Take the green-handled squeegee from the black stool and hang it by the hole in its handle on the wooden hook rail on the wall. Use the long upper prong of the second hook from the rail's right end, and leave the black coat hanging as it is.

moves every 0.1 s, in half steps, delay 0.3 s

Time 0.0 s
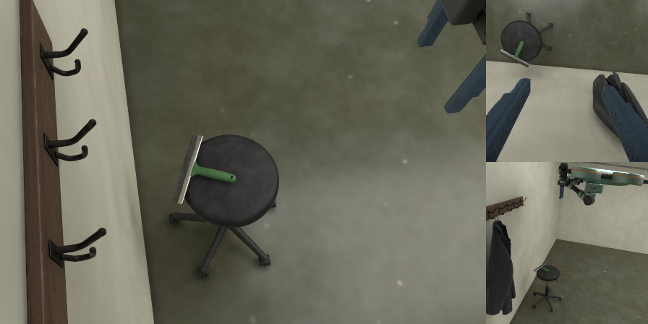C565 R560620341500600500519500402080e546588408

hold
R489510505500502502500
R475524513501502506500
R458540522501504508500
R447552529501506510500
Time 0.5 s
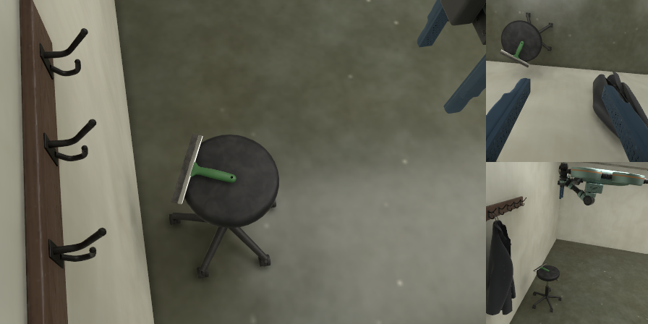C565 R560620341500600500519500402080e546588408

R440560534501508512500
R438566538501508514500
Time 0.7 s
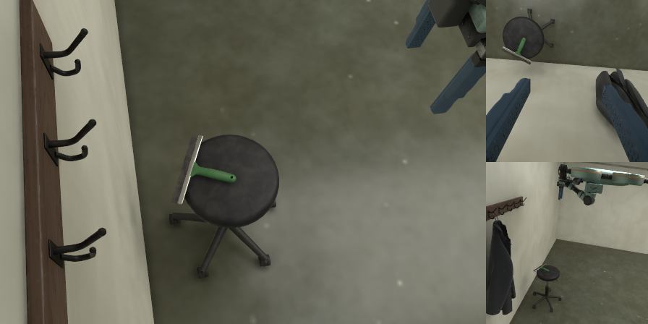C565 R556624343497600501518501402080e546589410

R439572542503508514500e506518557
R441572544503508514500e516502560
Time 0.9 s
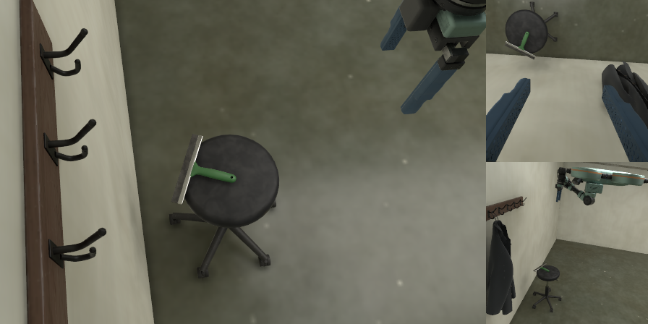C565 R550630346493600501515502401080e545592414

R443572546501510514500e514514558
R447574549499510514500
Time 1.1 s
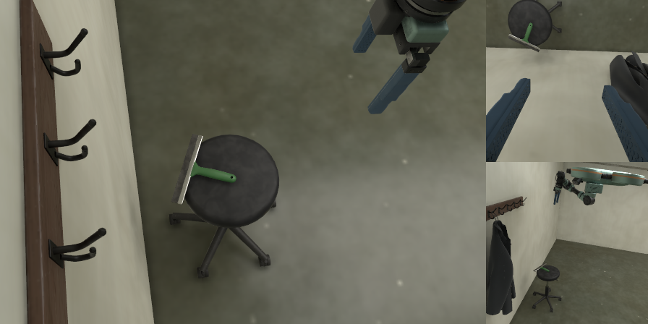C565 R543638351488599502512503401080e544597420

R451574551501508514500
R455574552501508514500
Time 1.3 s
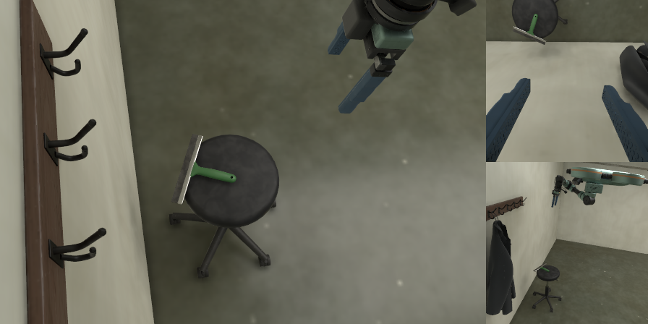C565 R536646356482598503508505400080e546597426

R461576552499510514500
R464576557499510512500e521534548
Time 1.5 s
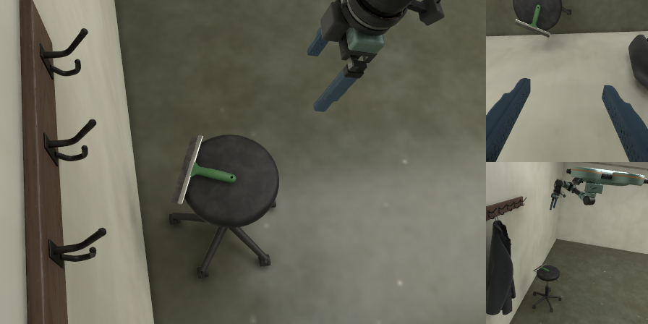C565 R531655361477597503504505400080e547601432

R470578559499508512500e527530551
R474578560499508512500e527548549
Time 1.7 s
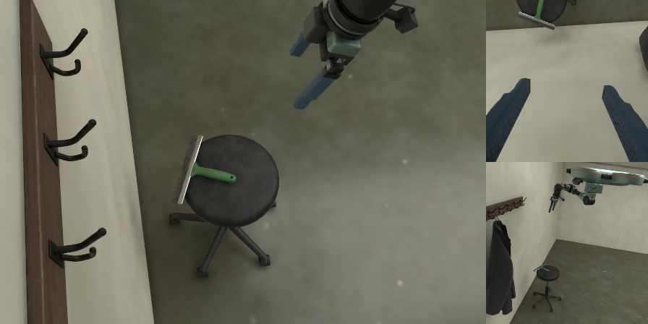C565 R526663367472596504501505400080e548605438

R478576562499510512500e531556549
R482576562499510512500
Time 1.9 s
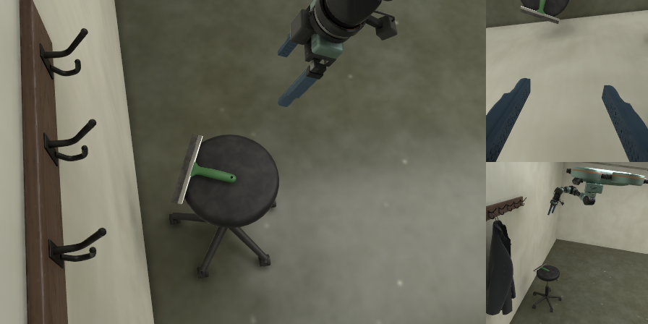C565 R522672374468595505497504400080e550609444

R487576565499508512500
R493576566497508510500
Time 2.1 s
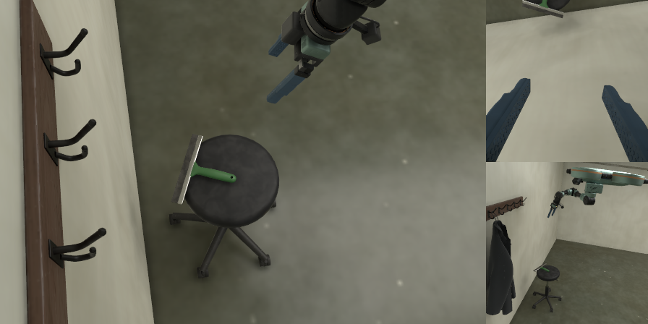C565 R519681380464593506493504400080e553614450

R497576566497508510500e554536544
R501574568499508510500e554532540
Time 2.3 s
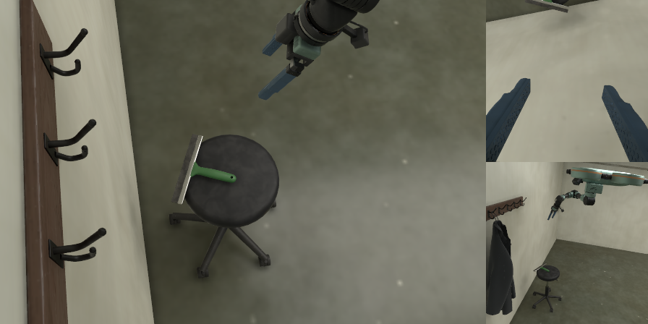C565 R517689388460592507489503401080e557620455

R505572567499508510500e558536538
R509572567497508508500e563536535
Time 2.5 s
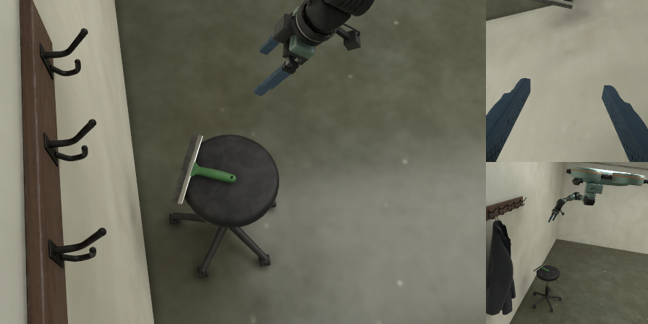C565 R517698395457590507486501401080e563625461

R512564562497508506500e557528528
R513554554497506506500e552522521
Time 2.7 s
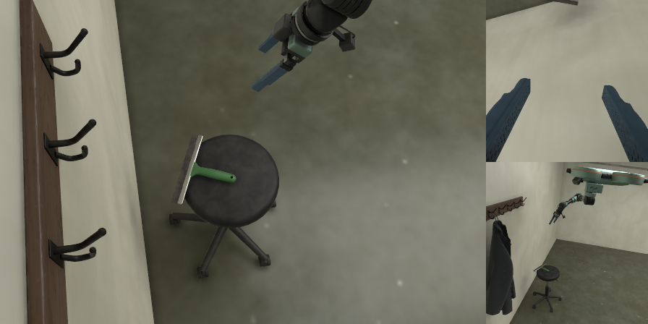C565 R517706402454588508483500401080e569629465

R512544543497504506500
R509532533500504504500
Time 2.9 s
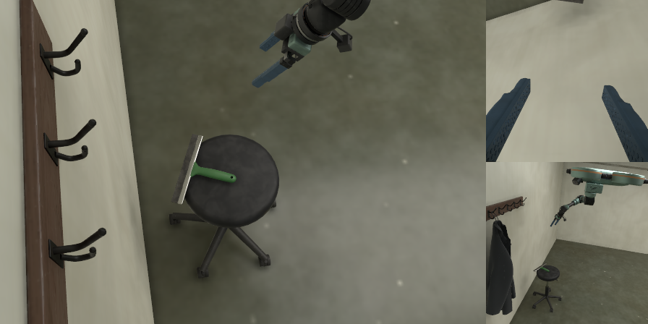C565 R518714410452587508480498402080e576633469

R506520519
hold
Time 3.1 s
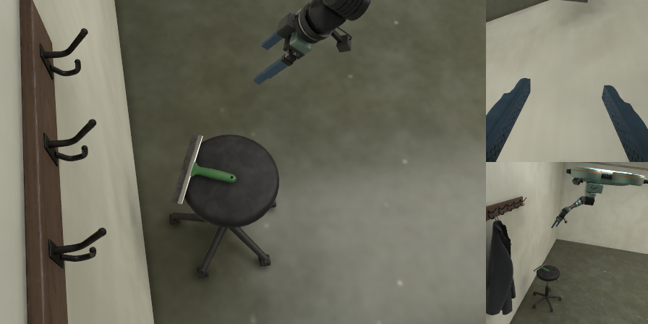C565 R520721416449586508478496402080e585636472

R500500502
hold
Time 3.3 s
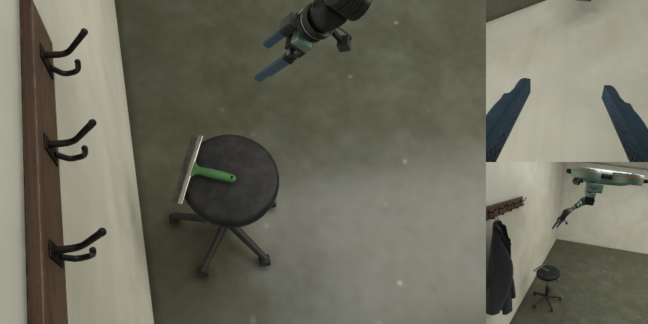C565 R521723419449586508477496403080e587638473

hold
hold
hold
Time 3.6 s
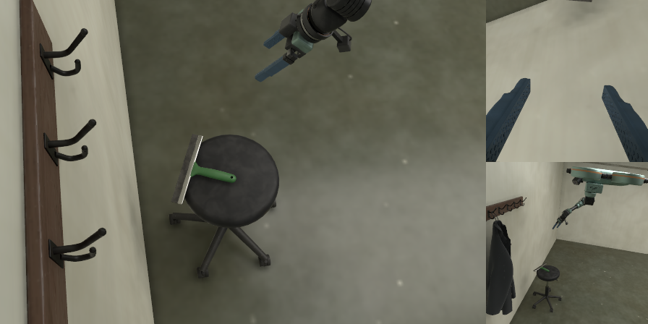C565 R521723419449586509477496403080e587638473

R500506500e500504500
R500514500e500512500
R500522500e500520502
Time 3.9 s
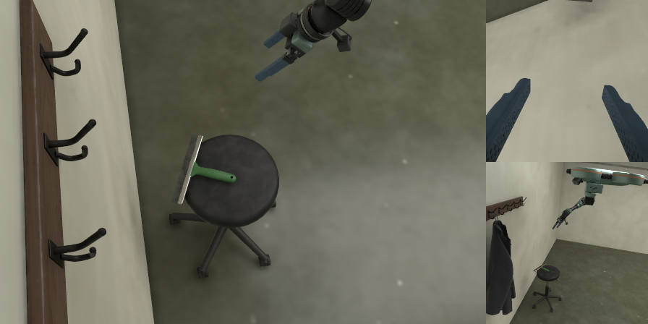C565 R521723419449586509477496403080e587638473

R500530500e500530502
R500536500e500536500
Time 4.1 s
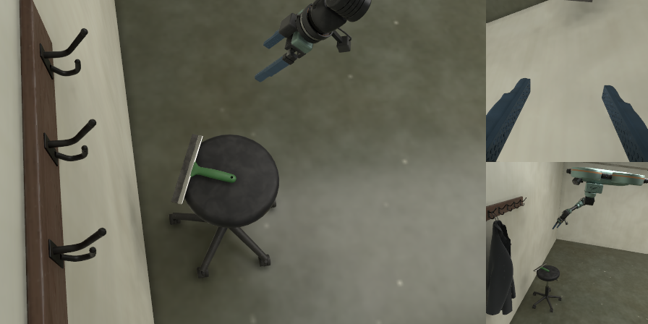C565 R521724419449586509477496403080e587638473

R500542500e500540500
R500552500e500548498
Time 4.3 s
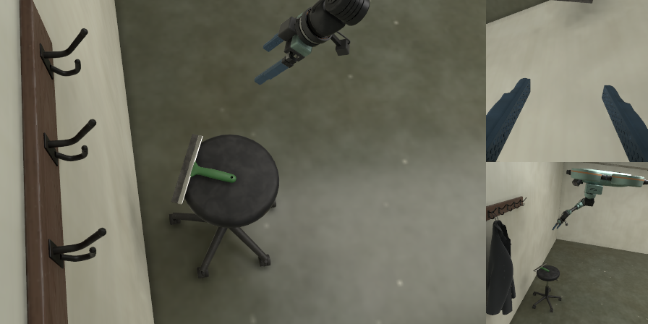C565 R521728419449586509477496403080e587642473

R500546500e502544500
R500534500e502536500
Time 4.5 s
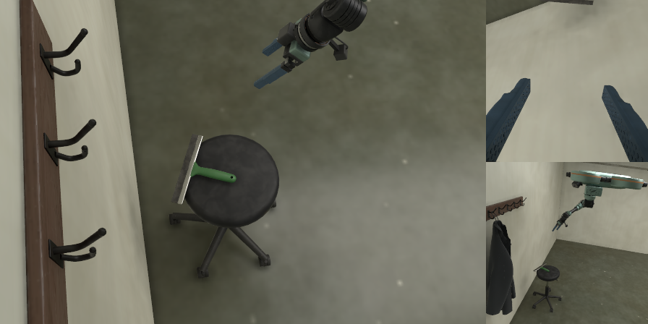C565 R521732419449586509477496403080e587644473

R500530500e500532500
R500536500e500534500
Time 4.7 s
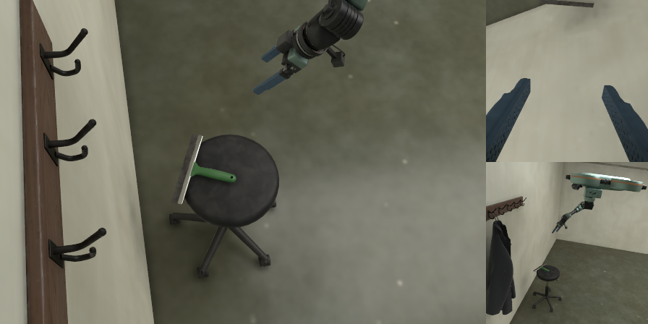C565 R521739419449586509477496403080e587652473

R500534500e500534500
R500532498e500534500
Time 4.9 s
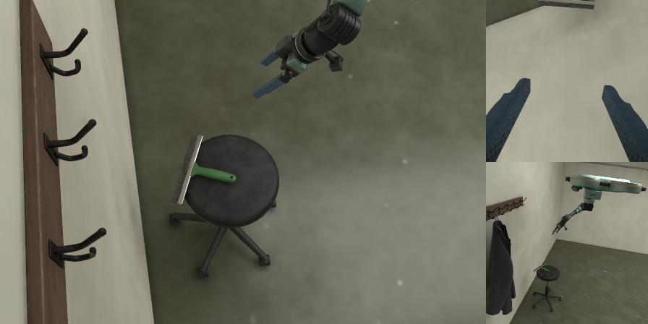C565 R521742419449586509477496403080e587656473

R500530500e500530502
R500536500e500536500
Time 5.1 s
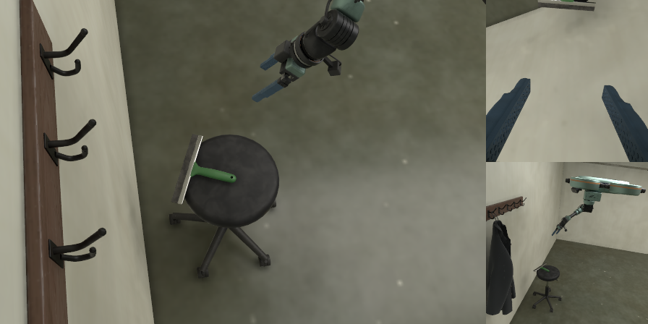C565 R521746419449586509477496403080e587660473

R500538500e500538500
R500538500e500536500
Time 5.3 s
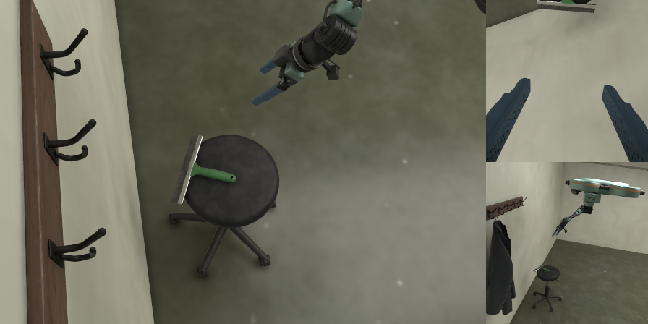C565 R521750419449586509477496403080e587663473

R500534500e500532500
R500530500e500530500
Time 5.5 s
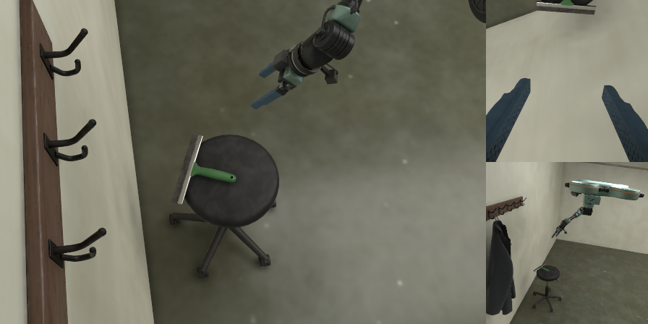C565 R521753419449586509477496403080e587665473

R500530500e500530502
R500536500e500536502
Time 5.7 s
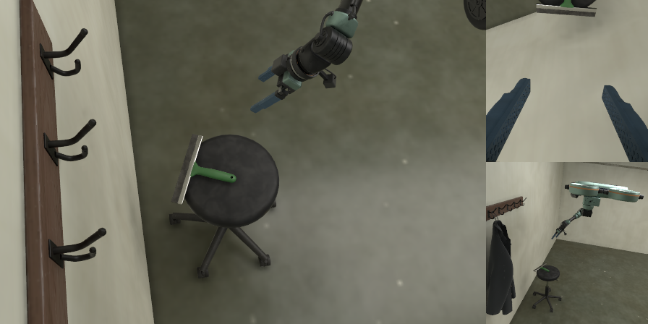C565 R521758419449586509477496403080e587671473

R500542500e502542500
R500536500e502536500
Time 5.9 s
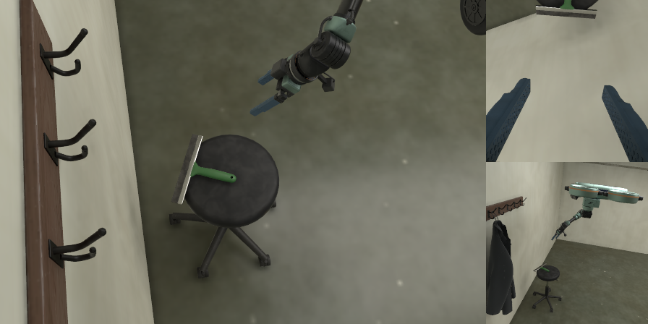C565 R521760419449586509477496403080e587673473

R500530500e500530500
R500530500e500530500
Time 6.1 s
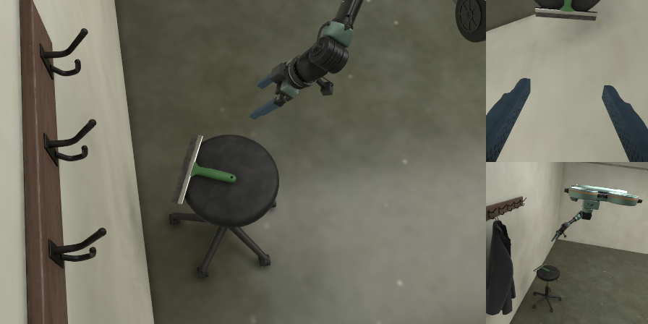C565 R521765419449586509477496403080e587677473

R500530500e500530500
R500528500e500530502
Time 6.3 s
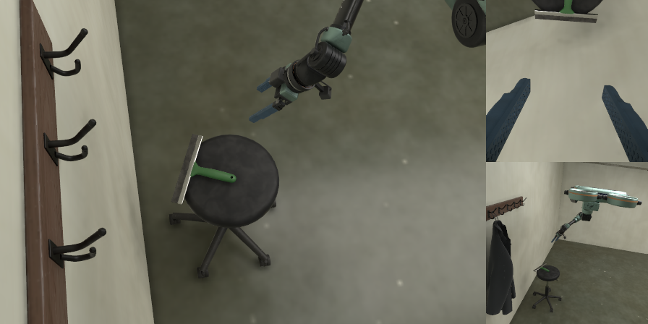C565 R521768419449586509477496403080e587681473

R500536500e500536502
R500542500e500542500
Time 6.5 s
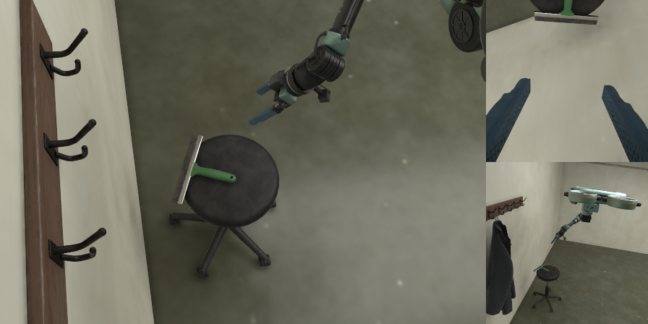C565 R521772419449586509477496403080e587685473

R500542500e500540500
R500536500e500536500
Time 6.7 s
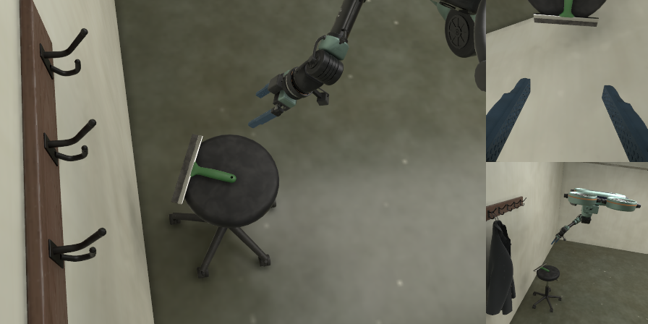C565 R521777419449586509477496403080e587690473

R500534500e500534500
R500534500e500534500
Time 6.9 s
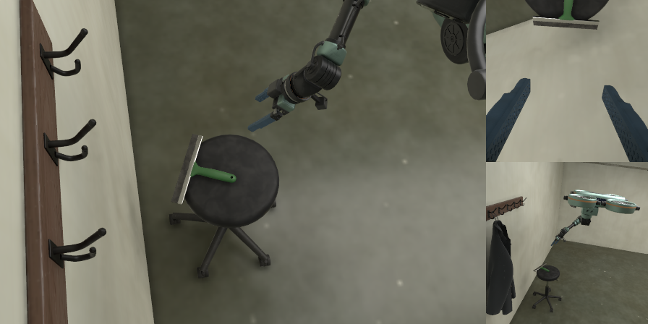C565 R521781419449586509477496403080e587695473

R500534500e500534500
R500532500e500532502
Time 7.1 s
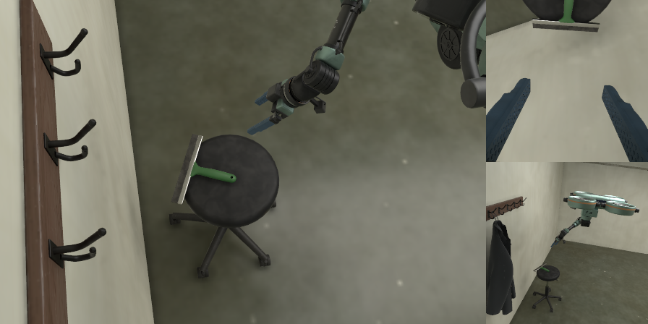C565 R521785419449586509477496403080e587699473

R500526500e500530502
R500518500e500522502
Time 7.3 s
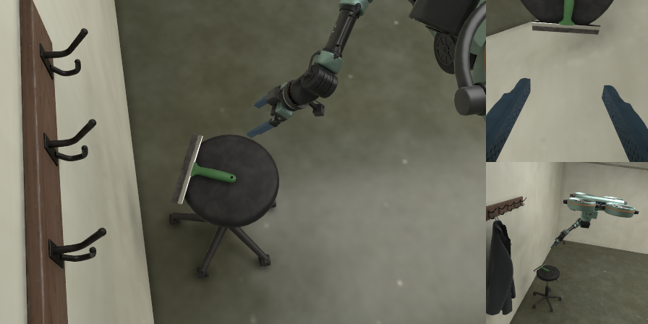C565 R521789419449586509477496403080e587703473

R500510500
hold
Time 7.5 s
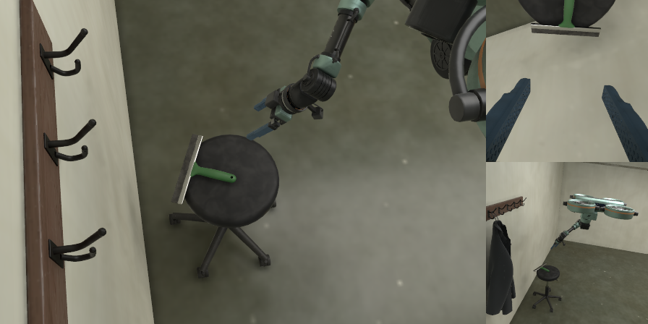C565 R521792419449586509477496403080e587706473

hold
R500504500
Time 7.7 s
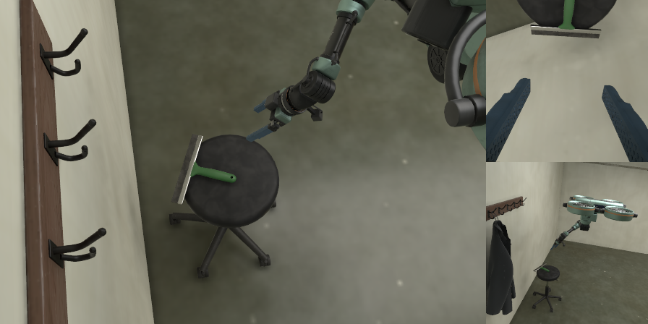C565 R521793419449586509477496403080e587707473

R500510500e500510500
R500518500e502518502
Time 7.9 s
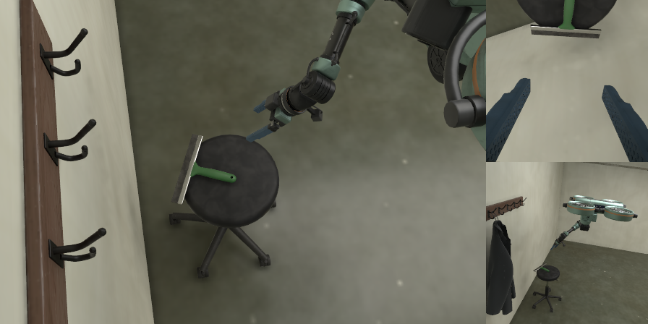C565 R521793419449586509477496403080e587707473

R500524500e500526500
R500532500e500530500
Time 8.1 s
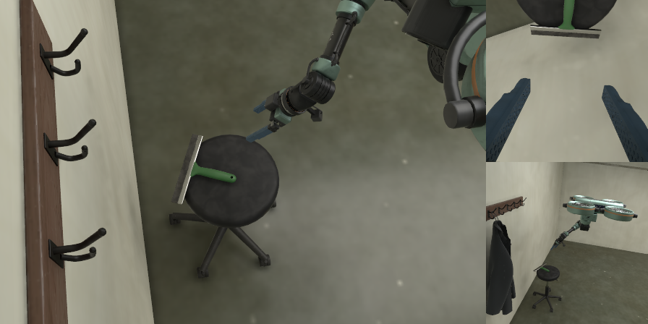C565 R521794419449586509477496403080e587708473

R500540500e500536500
R500548500e502544500
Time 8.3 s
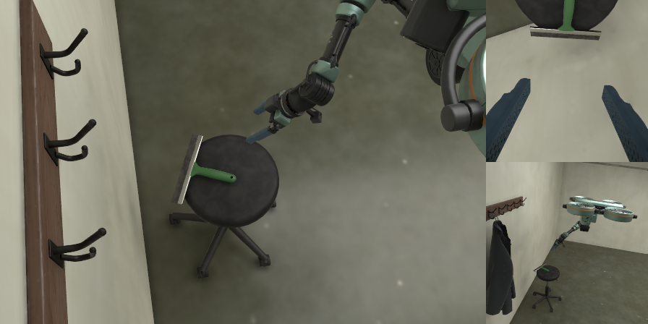C565 R521797419449586509477496403080e587711473

R500544500e502542500
R500536500e502536500
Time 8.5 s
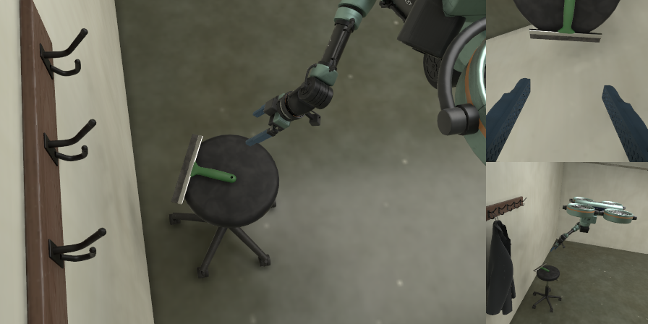C565 R521800419449586509477496403080e587713473

R500530500e500530502
R500536500e500534502
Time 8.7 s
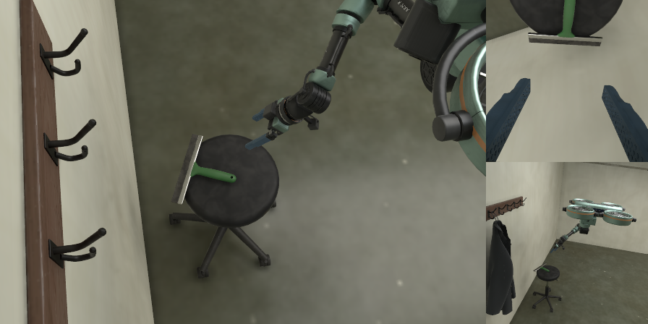C565 R521805419449586509477496403080e587718473

R500538500e500536500
R500536500e502534502
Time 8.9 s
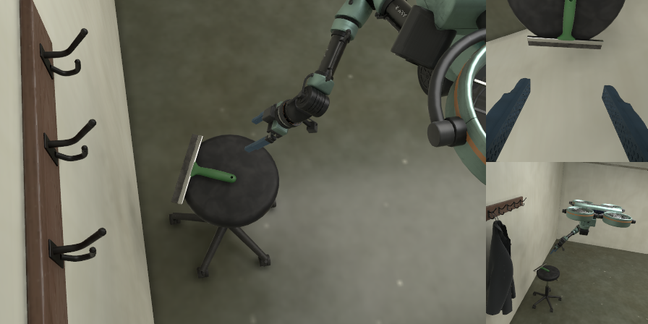C565 R521809419449586509477496403080e587722473

R500534500e502536500
R500532500e500532500
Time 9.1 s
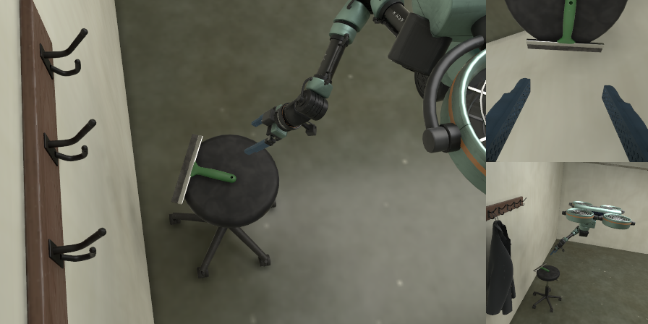C565 R521813419449586509477496403080e587726473

R500530500e500530502
R500536500e500536502
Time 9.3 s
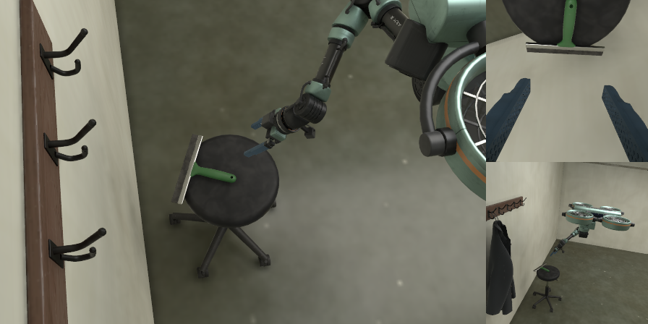C565 R521817419449586509477496403080e587730473

R500542500e500542500
R500540500e500540500
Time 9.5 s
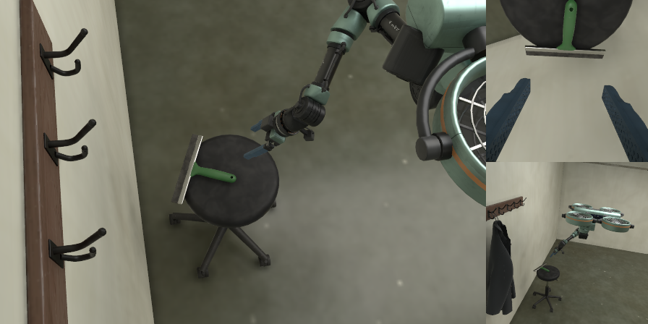C565 R521821419449586509477496403080e587734473

R500538500e500538500
R500536500e500536500
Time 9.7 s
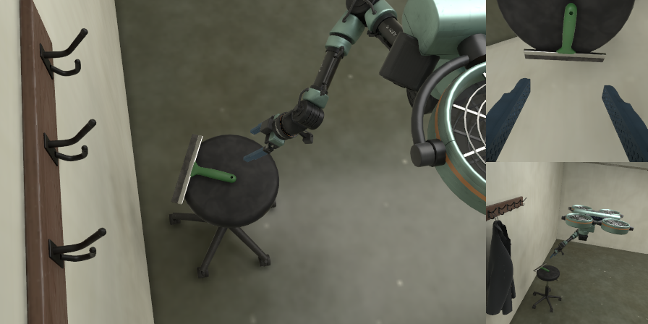C565 R521825419449586509477496403080e587738473

R500536500e500536500
R500538500e500536500
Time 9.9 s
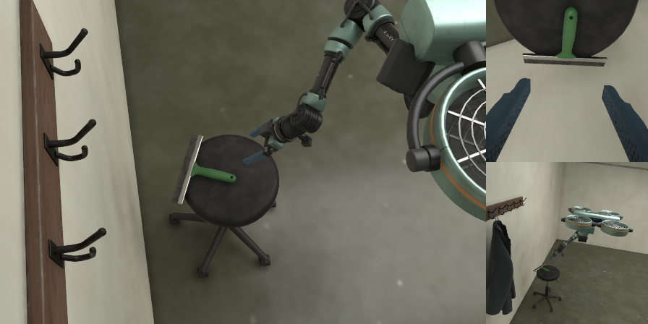C565 R521831419449586509477496403080e587744473

R500538500e500536500
R500536500e502536500
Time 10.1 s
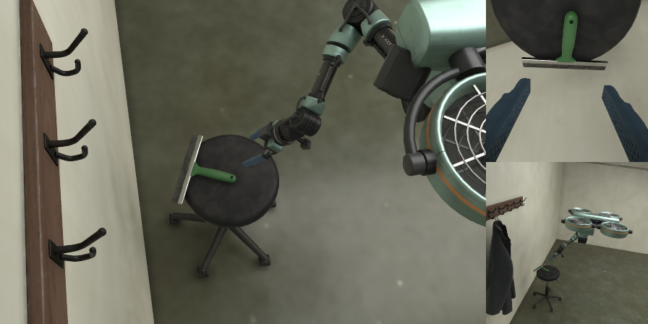C565 R521833419449586509477496403080e587746473

R500530500e502532502
R500534500e500534502
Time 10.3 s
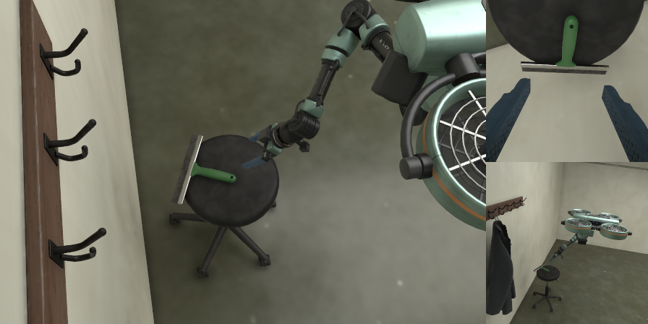C565 R521839419449586509477496403080e587752473

R500540500e500540500
R500540500e500538500
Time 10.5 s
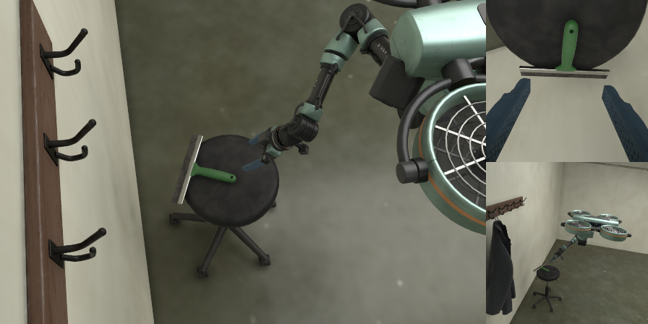C565 R521842419449586509477496403080e587754473

R500534500e500534500
R500532500e500532502
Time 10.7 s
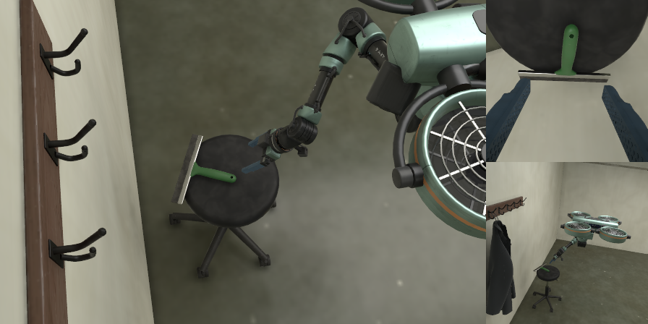C565 R521846419449586509477496403080e587758473

R500538500e500538502
R500542500e500542500
